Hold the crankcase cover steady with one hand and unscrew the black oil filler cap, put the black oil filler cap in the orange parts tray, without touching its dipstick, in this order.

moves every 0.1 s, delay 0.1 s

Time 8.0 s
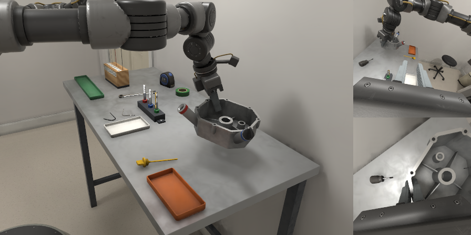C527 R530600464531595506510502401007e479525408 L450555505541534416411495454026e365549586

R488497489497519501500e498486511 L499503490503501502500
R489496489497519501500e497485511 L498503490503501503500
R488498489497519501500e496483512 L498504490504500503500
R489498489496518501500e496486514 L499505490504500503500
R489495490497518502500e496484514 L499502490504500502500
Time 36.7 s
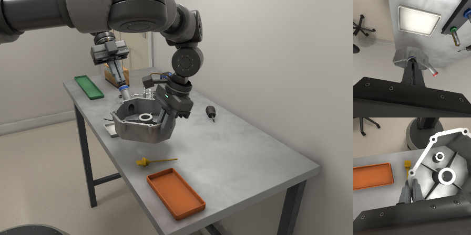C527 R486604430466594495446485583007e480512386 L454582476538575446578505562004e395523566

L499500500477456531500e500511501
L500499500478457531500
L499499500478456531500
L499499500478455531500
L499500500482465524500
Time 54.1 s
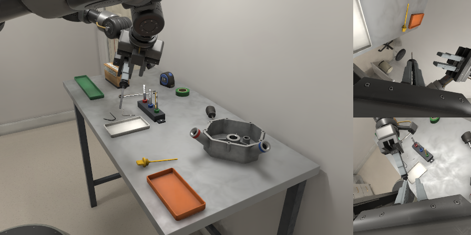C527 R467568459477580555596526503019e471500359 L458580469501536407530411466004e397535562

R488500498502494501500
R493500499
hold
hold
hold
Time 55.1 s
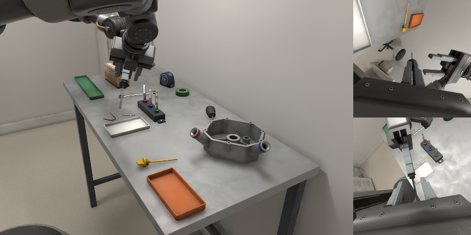C527 R461573461471578555596527512044e472502361 L457580469501536407530411466004e397535562

R493516512500500501500
R494514510
R495512508
R496510507
R497507505
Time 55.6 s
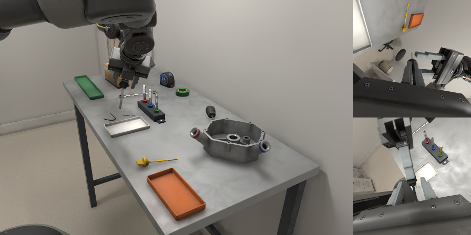C527 R457581467470578555595528512044e476506369 L458580469501536407530411466004e397535562

R498504503
hold
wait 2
R500500500500500500460
R500500500500500500460
R500500500500500500460
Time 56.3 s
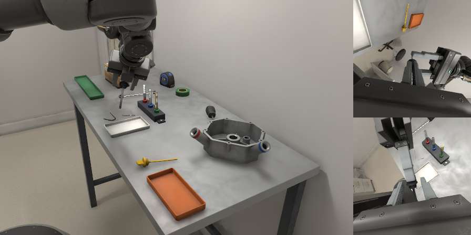C527 R457582468470578555595528512043e476507370 L457580469501536407530411466004e397535562

hold
R500500500500500500472
hold
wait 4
L500499500500500499514
hold
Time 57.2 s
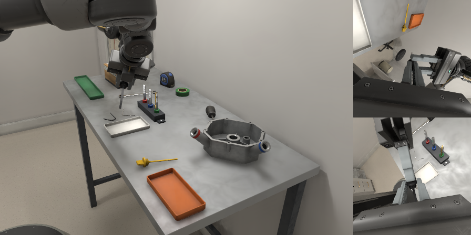C527 R457582468470578555595528512025e476507370 L458580469501536407530411466004e397535562

hold
hold
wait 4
L500501500
hold
hold
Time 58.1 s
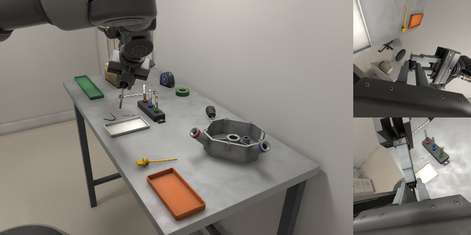C527 R457582468470578555595528512025e476507370 L458580469501536407529411466018e397535562

hold
L500496509
L500492519
L500488529
L498487534
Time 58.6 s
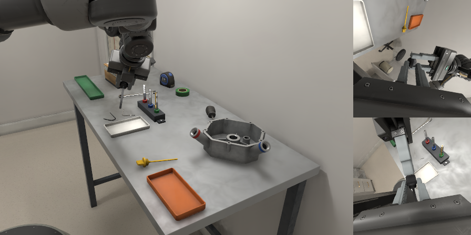C527 R457582468470578555595528512025e476507370 L458577476501536407529411466018e395533565

R502499497499503500500 L499487534
R504500493498507500500 L499488531
R507500489498511501500 L500489526
R509500486498513501500 L499491522
R511500484497516501500 L499493517
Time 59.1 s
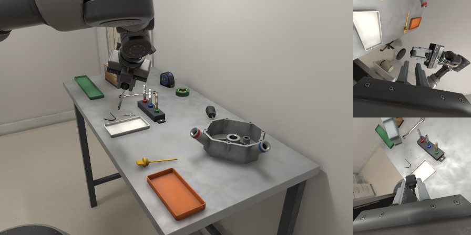C527 R460582464477579556596529498025e475507365 L457571491501536407529411466018e390528572

R512500483497518501500 L500495513
R513500482497519501500e493496482 L500497507
R513500481496519502500
R513501480496519502500
R513501480496519501500 L500500500
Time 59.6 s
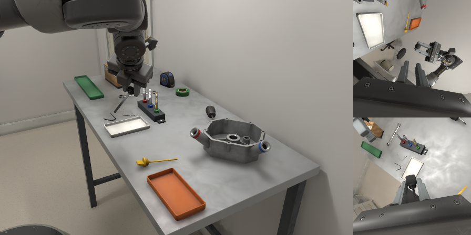C527 R466582454494582556588531465025e471506356 L457570495501536407529411466018e389526573

R512500481496519501500
R512500481497519502500
R512500480497519502500
R513501480496519501500
R513500480496519501500
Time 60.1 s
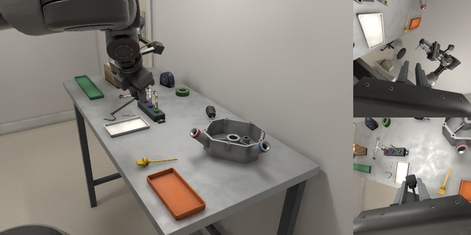C527 R473583444510586551570530435025e468506349 L457570495501536407529411466018e389526573

R512500480496519501500e496492496
R512501480496519502500e496490496
R512500480496518502500
R512501480496519501500
R512502479496519501500
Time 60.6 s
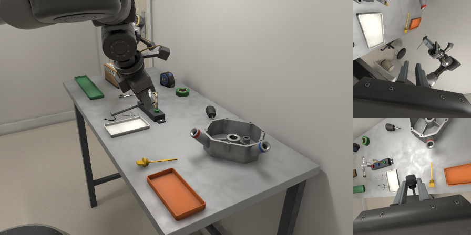C527 R479583433523589539544527414025e466502347 L457570495501536407529411466018e389526573

R512504479496519501500
R512506479496519502500
R511508479496519502500
R511510479496519501500e504507502
R511512479496519501500e505509503
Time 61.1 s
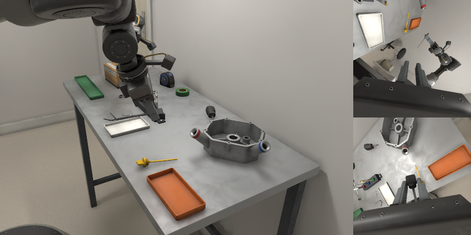C527 R485586422531592524511522403025e467502348 L457570495501536407529411466018e389526573

R511513479497519501500e504506506
R511513479496519501500e504502506
R510513479496518502500e503500506
R510512479496519502500
R510512479497519501500
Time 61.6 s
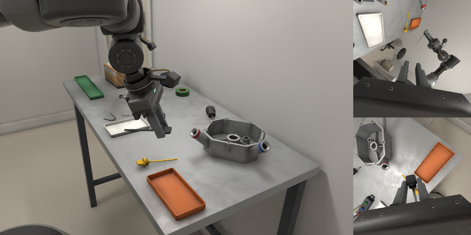C527 R490593412533594509481516403025e468504350 L457570495501536407529411466018e389526573

R510513478496519501500
R510513478496519501500
R510513479496519502500
R510512479497519502500
R509512479497519501500
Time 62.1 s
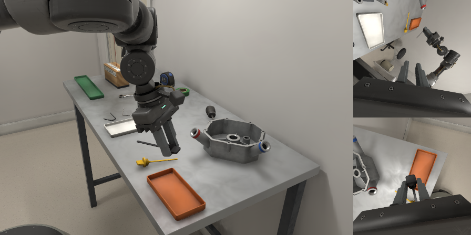C527 R495599401531595492449509415025e470506353 L457570495501536407529411466018e389526573

R509512479496519501500
R509512480496518501500
R508511482497516501500e503502506
R506509484497514501500
R506507486498513501500
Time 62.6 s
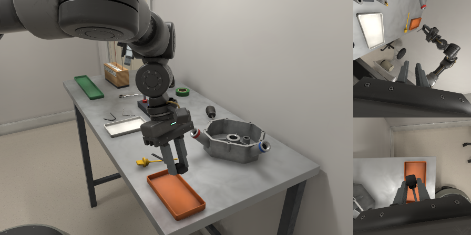C527 R500606390523594476423503437025e472509357 L458570495501536407529411466018e389526573

R505507488498511501500
R504506490498509501500
R503505492498507501500
R502503494499505500500
R501501497499503500500
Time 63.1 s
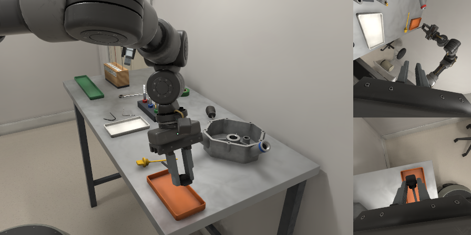C527 R502609385517594471414500449025e473511358 L458570495501536407529411466018e389526573

R500500498
hold
hold
R500508500
R500515500
R500520500
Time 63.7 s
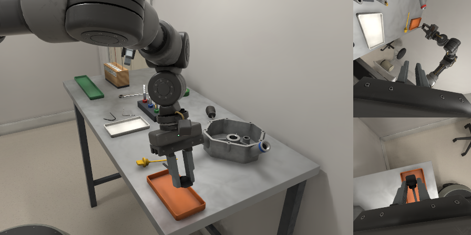C527 R502611384517594470413499450025e474513359 L457570495501536407529411466018e389526573

R500521501
R500519501
R500516501
R499512500
R500509500
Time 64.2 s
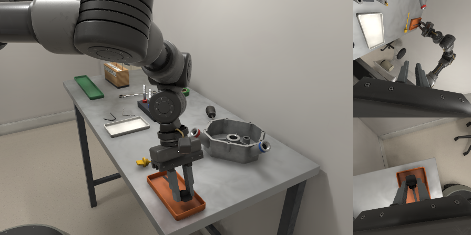C527 R502621385517594470413499450025e475519361 L458570495501536407529411466018e389526573

R500505500
hold
hold
R500499500500500500513
hold
hold
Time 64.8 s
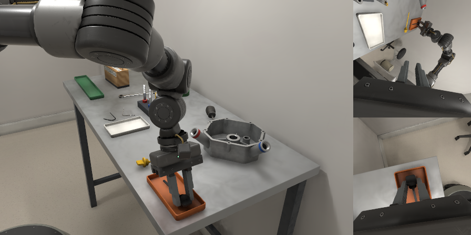C527 R502623385517594470413500450025e475519361 L457570495501536407529411466018e389526573

hold
hold
hold
hold
hold
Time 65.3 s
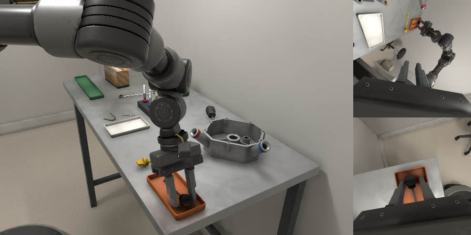C527 R502623385517594470413500450038e475519361 L457570495501536407529411466018e389526573

hold
R500492500
R499483500
R498474500501500499500e496483493
R496469500
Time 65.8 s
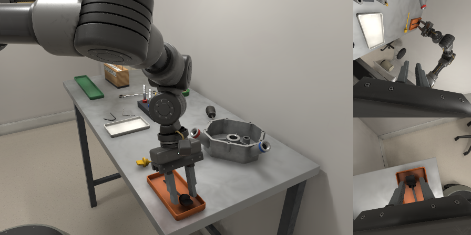C527 R502618385517594470413500450038e475516359 L458570495501536407529411466018e389526573

R493466500500500498500 L499500500
R491465500499501496500
R490467500499500496500e494479495
R490470501500500496500e493474497
R490475500500500497500e494477499
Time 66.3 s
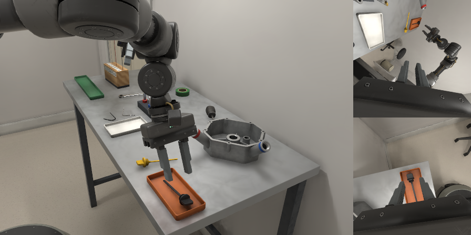C527 R499602385522593470413504450038e472507356 L457570495501536407529411466018e389526573

R491479500499500497500
R493483500499500498500
R495487500500500498500e496488501
R497492500
hold
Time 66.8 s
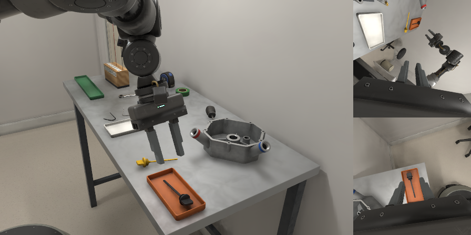C527 R494592385527592470414509450038e469498355 L457570495501536407529411466018e389526573

hold
hold
hold
hold
hold
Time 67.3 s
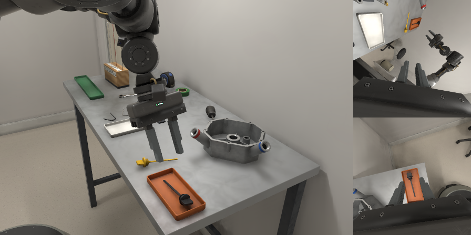C527 R494591385527592470414509450038e469498355 L457570495501536407529411466018e389526573

hold
hold
hold
hold
hold
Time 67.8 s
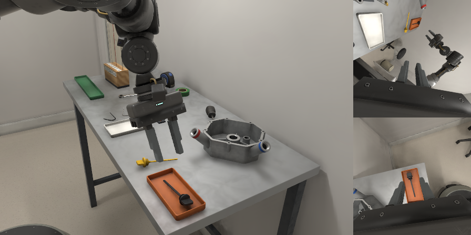C527 R494591385527592470414509450038e469498355 L457570495501536407529411466018e389526573

done
